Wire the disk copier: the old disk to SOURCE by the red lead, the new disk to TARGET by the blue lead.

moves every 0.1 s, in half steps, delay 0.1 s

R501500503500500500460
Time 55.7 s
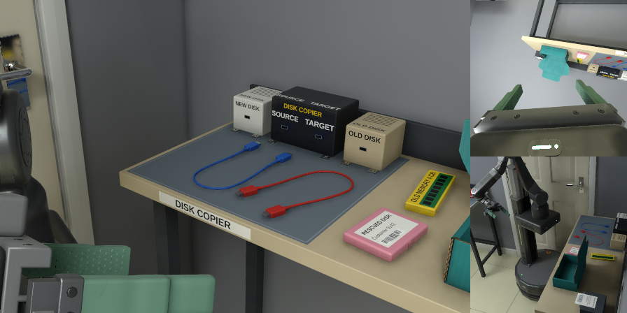C525 R486556320585531543447536577110e430468359

R504502514486496496460
R511506529465490493460
R517512550442480492500
R523518564423472489500
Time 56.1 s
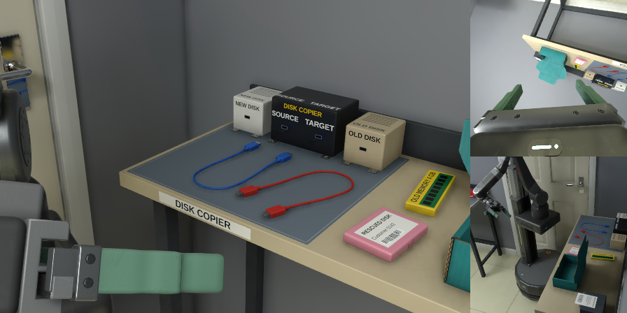C525 R488557324583536542445551566107e430467362

R526522571410464487460
R525522575406456487470
R527522576407450489500
R524522577408446490500
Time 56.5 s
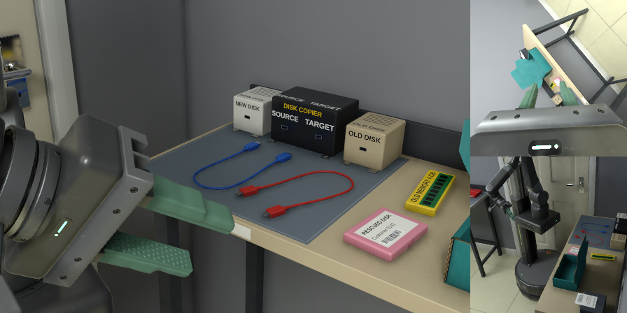C525 R493562339576555534441581503044e430462379

R524522577412442492500
R523520576414440496500
R524520574417436500500
R524520574420432502500
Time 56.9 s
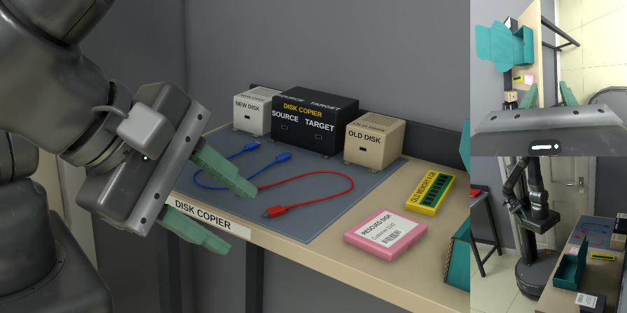C525 R499567355566572524460560430044e425459396

R521522575424428504500
R519522574426424508500
R519520574431422511500
R518520576436420514500
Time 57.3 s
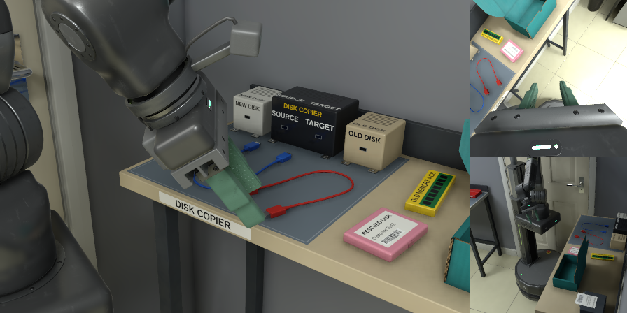C525 R504572371552585511509508401044e416459403

R517520577439416517500
R517522577442414519500
R516524579449412524500
R514524583457408526500
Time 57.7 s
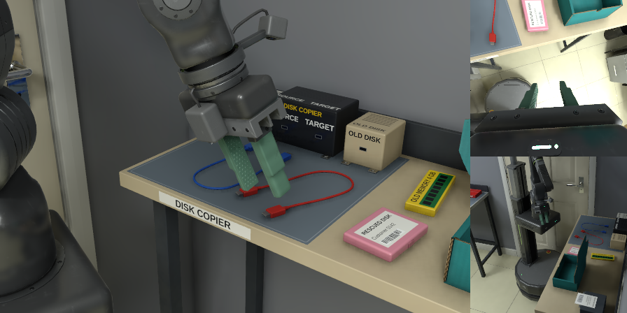C525 R508576388536593499567473431044e419459401

R511524588465406528500
R507524590471406529500
R506524592478406533500
R505526591484404535500
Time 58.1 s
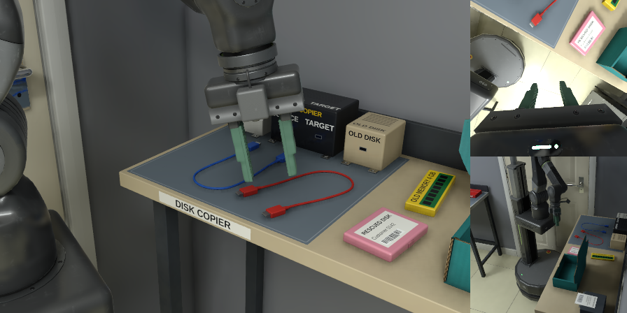C525 R510582407518598492598482499044e432460405

R504526593489404535500
R501526593493404535500
R501526593499404537500
R499526592503404539500
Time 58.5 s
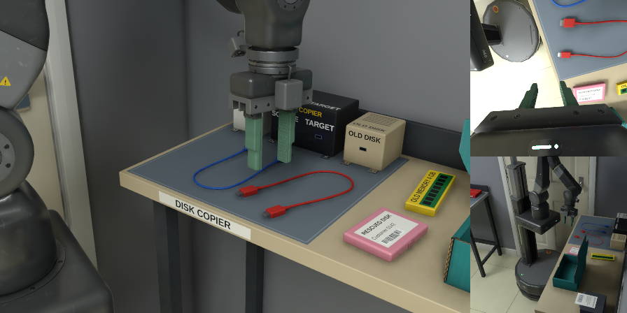C525 R511587427497599489574509566044e447463415

R499526592509404540500
R499526592514406539500
R500528588519410539500
R496530581520416537500
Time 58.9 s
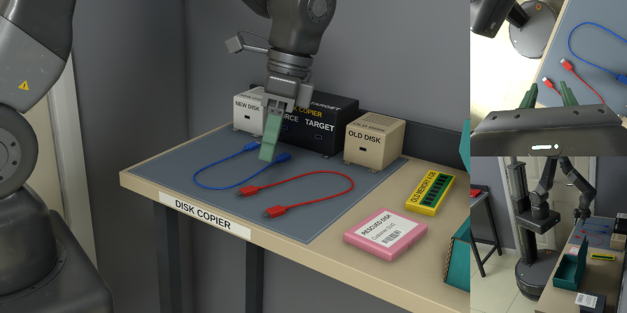C525 R511593447477596486508516598044e461471429

R493538563520432530500
R488548540516456521500
R490546517510476511500
R491534507505490503500
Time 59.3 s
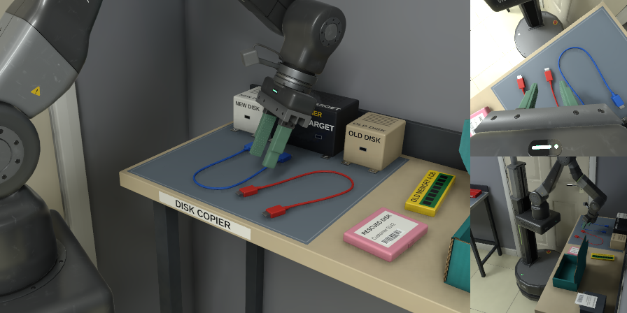C525 R510603460464592484463502593044e471481442

R494518499
R497504498500500500500
R499500497
hold
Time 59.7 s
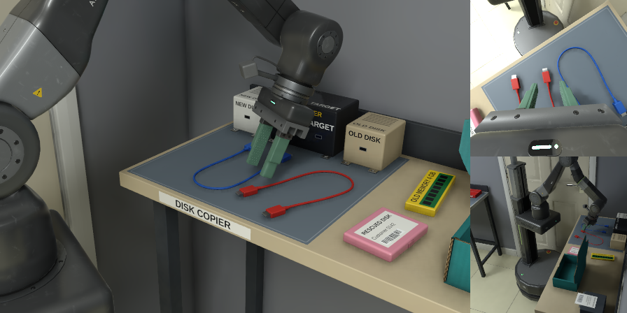C525 R509606460464592484460500592044e473483444

hold
hold
R498498499
hold
R497496498
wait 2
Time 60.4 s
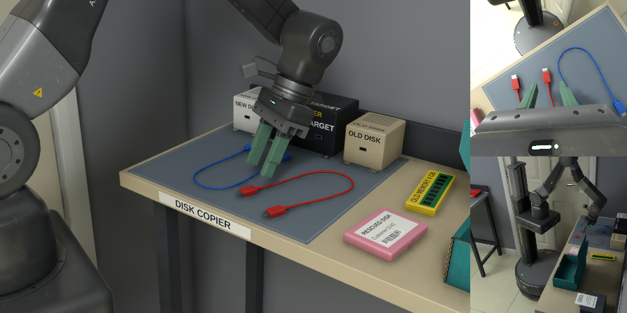C525 R509606460464592484461500592044e473483444

hold
R496510495500502500490
R491520492
R485528489
R484532488501502498500
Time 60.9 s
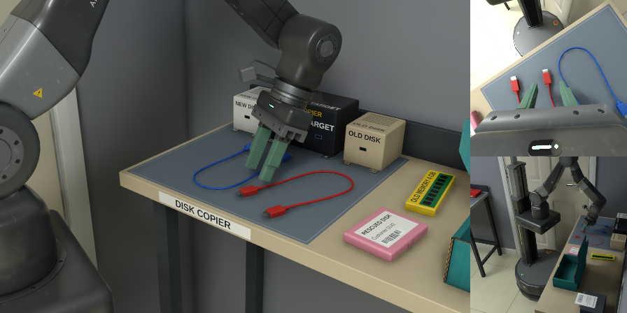C525 R508608459464592484461500592044e474484444

R487528490
R491520492
R493512496
R495508497
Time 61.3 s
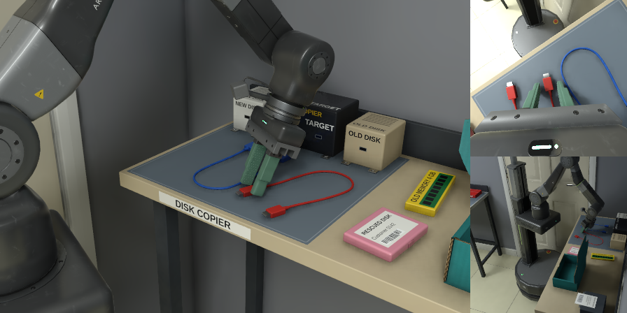C525 R506614457464592485462500593034e476485445

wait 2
R497502498
R494500499500500500466
hold
R495498497
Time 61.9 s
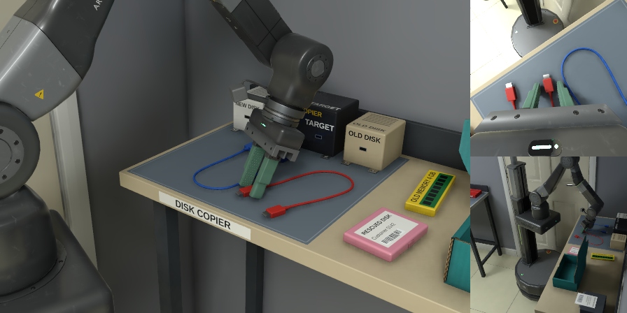C525 R505615457464592486462500593034e476485445

hold
hold
hold
R500496500
R500478500
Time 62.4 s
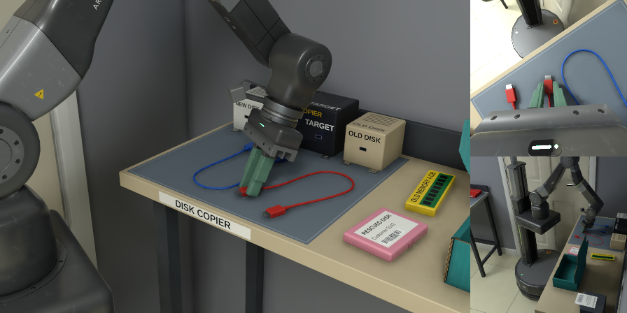C525 R505615457464592485462500593017e475485445

R501454498501502498500
R505428499500510493500
R511412497499520486500
R522406499500538472500
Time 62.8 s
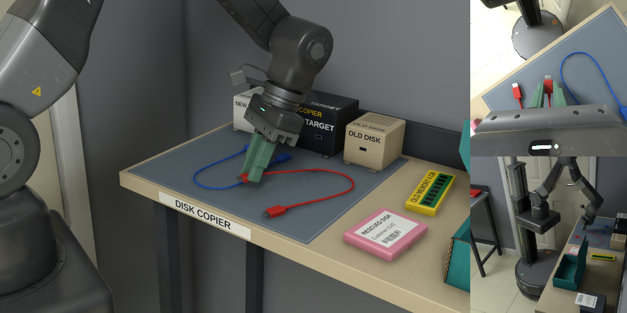C525 R506606457466593487465501594017e470480441

R532404498502554462500
R537402496506564457500
R541402496511568458500
R543402497517570459500
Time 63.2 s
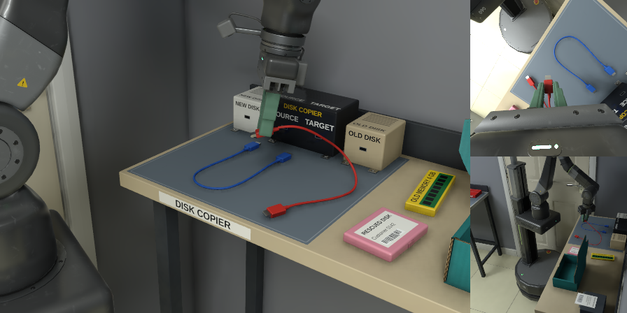C525 R512585457488599497502503600017e454468428

R541406496523570460500
R541418489529572466500
R539438481532572473500
R539474469533572487500
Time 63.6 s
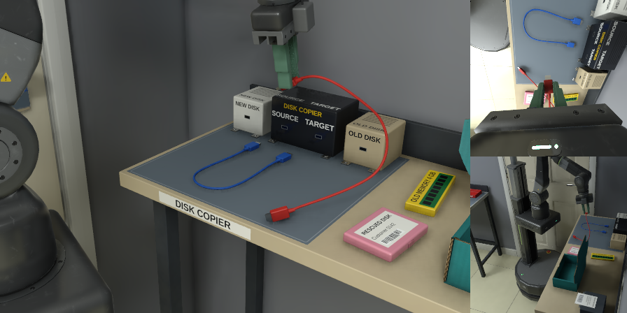C525 R521565455519597512551480584017e438461414

R535512460532574500500
R538550467532576512500
R539576481533576519500
R541588513532574521500
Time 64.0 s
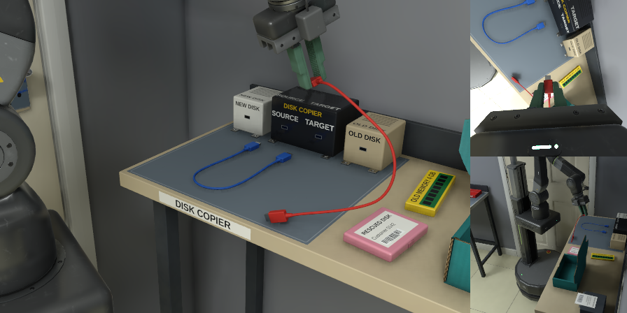C525 R529566448531593521586463537017e438461411

R545590542531574523500
R545590566529574526500
R546586576527570525500
R543580576526564522500
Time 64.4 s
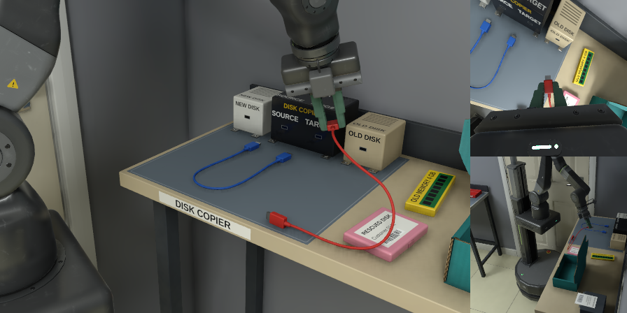C525 R539586456527593526595478477017e458468422

R538574569523554520500
R531562553515536514500
R525546540508520507500
R514528524
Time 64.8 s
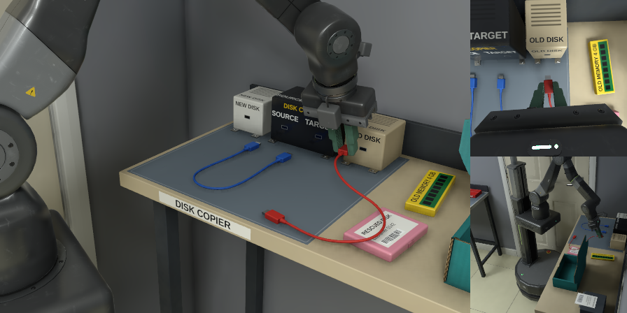C525 R549603470525592530580498440017e474479434

R506514513502502501500
R502506504
hold
hold
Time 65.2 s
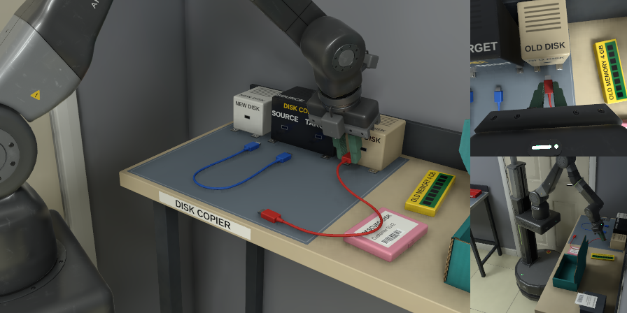C525 R551607474525592531577500437017e478483437

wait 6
R499498502
R504498505
R506498506
R505498507
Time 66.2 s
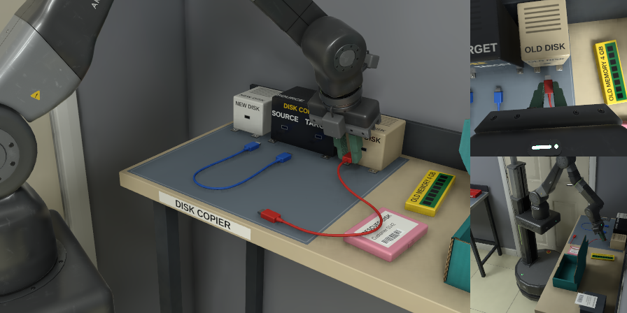C525 R552607475525592531577500437017e478483438

R505498507
R505498507
R505498507
R505498507
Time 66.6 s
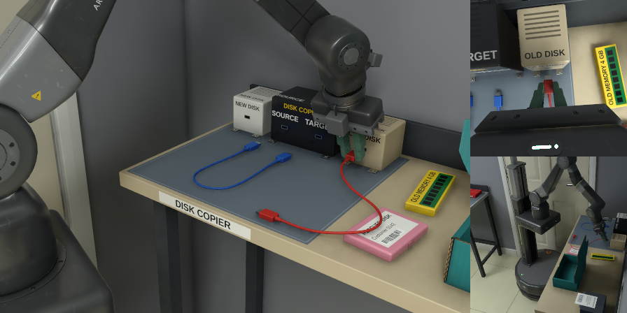C525 R553607476525592531577500437017e479484439

R506498506
R506498506
R505498507
R505498507
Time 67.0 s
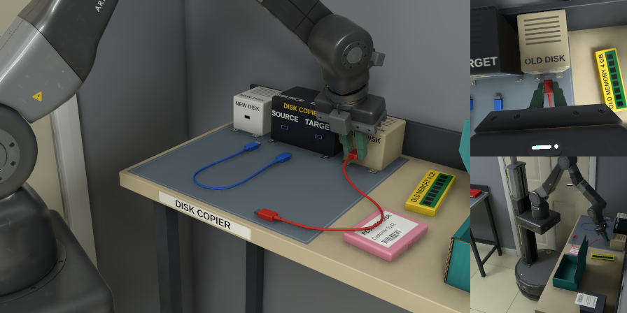C525 R555607478524592531577500437017e480485439

R505498507
R505498507
R505496507
R507496509
